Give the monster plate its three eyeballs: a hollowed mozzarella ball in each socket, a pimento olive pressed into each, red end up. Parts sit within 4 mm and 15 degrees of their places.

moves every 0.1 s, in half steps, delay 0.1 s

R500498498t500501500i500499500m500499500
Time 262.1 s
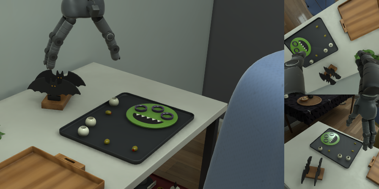C525 R469605533500600500409500459152t500408677i515590678m485590678e579500540

R500506500t500509500i500491500m500491500
R503520507t500512500i500488500m500488500
R504536513t500511500i500489500m500489500
R506546520500502500500t500508499i500490499m500490499
R506552523t500507499i500489499m500489499
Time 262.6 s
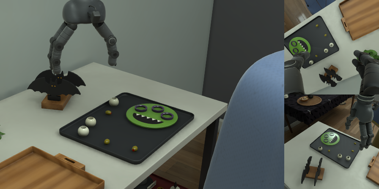C525 R469611535501600500409501459134t500421677i515577679m485577679e579503542

R506554522502504502500t500506500i500489500m500489500
R506552520t500506500i500488500m500488500e499530526
R508552520500504500500t500507500i500488500m500488500e497530524
R506552522500504500500t500508500i500488500m500488500e495532524
R506554522500504500500t500508500i500488500m500488500e495536526
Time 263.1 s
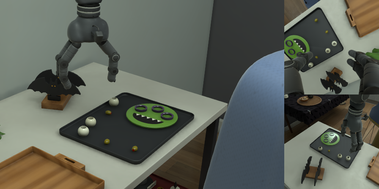C525 R471627542500600500407500462103t500432677i515558678m485558678e579512551

R504554519500504500500t500509500i500488500m500488500e495536526
R504554519t500509500i500488500m500488500e495536524
R504556519502504500500t500510500i500488500m500488500
R507554518502504500500t500510500i500488500m500488500
R505552515500504500500t500510500i500488500m500488500
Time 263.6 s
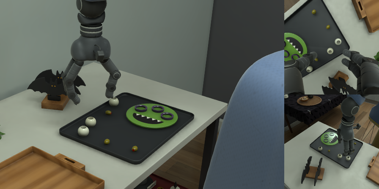C525 R473640547500600501406500465075t500445677i515542678m485542678e578519555

R504546513t500511500i500489500m500489500
R502536509502502500500t500512500i500495500m500495500
R502524502t500512500i500496500m500496500e497516507
R500514498t500512500e497508504
Rt500503499i500496499m500496499e498506502
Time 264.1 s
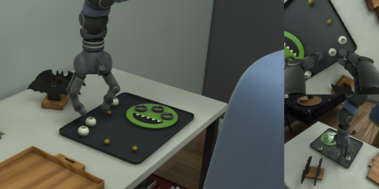C525 R474650550500600501406500467047t500462677i515531678m485531678e577526560

R498500498500500500500t500511497i500489498m500489498
Rt500502500i500499500m500499500
Rt500510498i500495499m500495499
Rt500500501i500505501m500505501
hold
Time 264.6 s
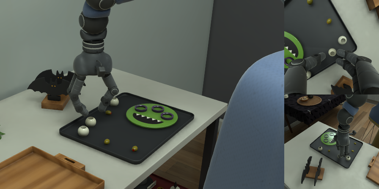C525 R474651550500600501406500467030t500472675i515524677m485524677e577526560

R499496496
hold
hold
R499502496i500499500m500499500
R498520498t500504500i500495500m500495500
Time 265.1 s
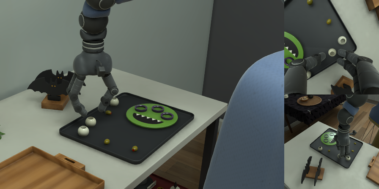C525 R474651550500600501406500467036t500470676i515528678m485528678e577526560

R498538498
R498544498i500495500m500495500
R498534498t500504500i500495500m500495500e491520506
R500518498i500496500m500496500
Rt500504500i500495500m500495500
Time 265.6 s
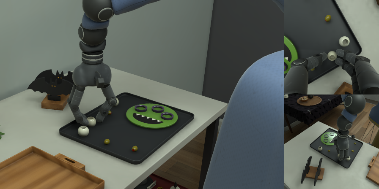C525 R473660550500600501406501467024t500475676i515522678m485522678e575531561

Rt500499500i500495500m500501500
R498498498m500501500
Rt500498500i500495500
Rt500503500i500499500m500497500
Rt500504499m500497499
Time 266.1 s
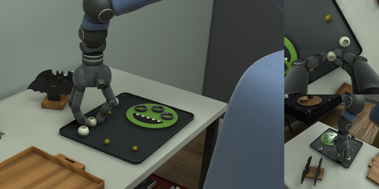C525 R473660550500600501406500467022t500475676i515516678m485522678e575531561

hold
R499498496i500499499m500497499
hold
hold
hold
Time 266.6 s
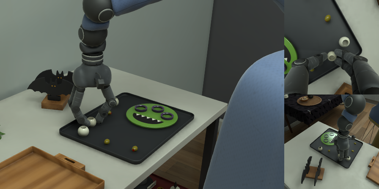C525 R473660550500600501406500467020t500476676i515517678m485520678e575531561

R510480502500496500500
R525464509500490500500
R546460523502480500500
R565470533502472500500e563468512
R576476541500468500500e572470516
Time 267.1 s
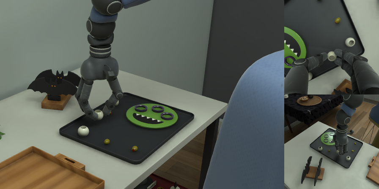C525 R482653554500600502411500454020t500476676i515517678m485520678e585525563

R578482541500466500500t500503500e570474515
R576486539500466498500i500498499e569476513
R576488539500466498500t500504499e567480511
R576488539500466498500e569482511
R576490541500468498500e568484509
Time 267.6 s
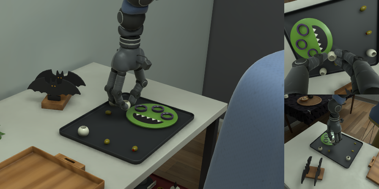C525 R500650564499600501427500432020t500477676i515517678m485520678e600519565

R576492541500468500500e566484506
R574496539500468498500
R569498535500470498500
R558502529500474498500
R543506522500480500500
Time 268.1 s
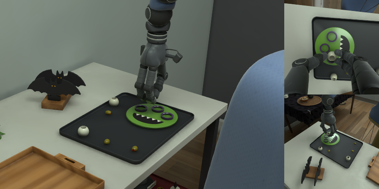C525 R520650575500600501449501414020t500477676i515517678m485520678e618515567

R528508513500486500500
R513506507t500502500
hold
hold
Rt500503499i500499500
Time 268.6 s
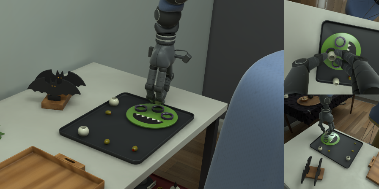C525 R525651578499600501456500410020t500476677i515517678m485520678e624516568

R500500498
R500512500500500498500e487504502
R498524502
R496526499502500498500
R498520498
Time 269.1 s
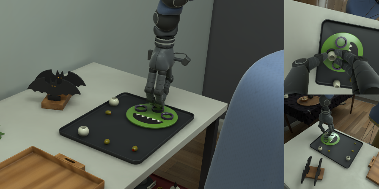C525 R525655579501600501456501410020t500477677i515518678m485520678e622516568

R500508498
R500502498
hold
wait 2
Rt500501500i500499500m500499500
Rt500499500i500499500m500499500
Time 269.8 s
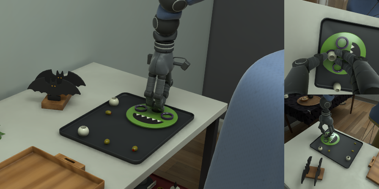C525 R525657579501600501456502410020t500477677i515518678m485520678e621518569

Rt500498500i500502500m500502500
R498498498t500497500i500503500m500503500
Rt500496500i500505500m500504500
Rt500494500i500510500m500507500
Rt500496500
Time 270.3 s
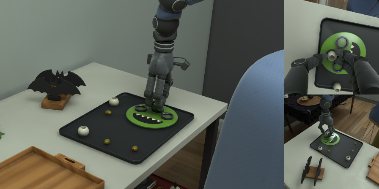C525 R525657579501600501456502410026t500474677i515520678m485523678e621518570

hold
hold
hold
R494486499498498500500
R485468501498496500500
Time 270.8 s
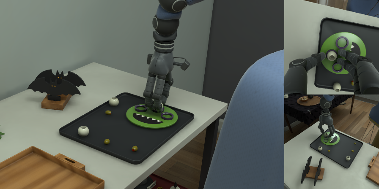C525 R525657579501600501456501410037t500470677i515529678m485529678e621518570

R460460509500492500500
R426466516500486500500e434492483
R400478524500480500500e406500480
R392484524500478500500
R398488523502478500500
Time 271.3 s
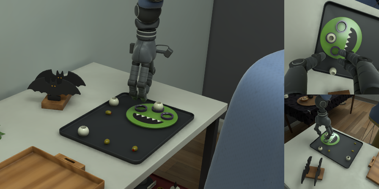C525 R505650584501600500469500405037t500470677i515529678m485529678e605516565

R409492519502480500500
R428500515502484500500
R449508511502490502500
R473510505502494502500
R489504502
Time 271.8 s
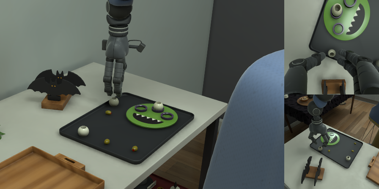C525 R489650588501600500481500402037t500470677i515529678m485529678e590519561

hold
hold
hold
R499518496509502498500t500506500i500495500m500495500e477504492
R497538493515502495500
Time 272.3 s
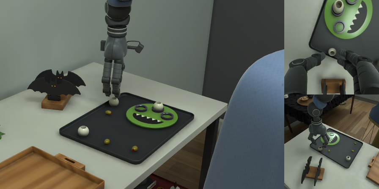C525 R488651588500600501482501402037t500470677i515529678m485529678e589520561

R498544491t500506500i500495500m500495500
R499530496t500506500i500495500m500495500
R500516498502500500500t500506500i500495500m500495500
R500504498t500506500i500495500m500495500
Rt500501500i500499500m500499500
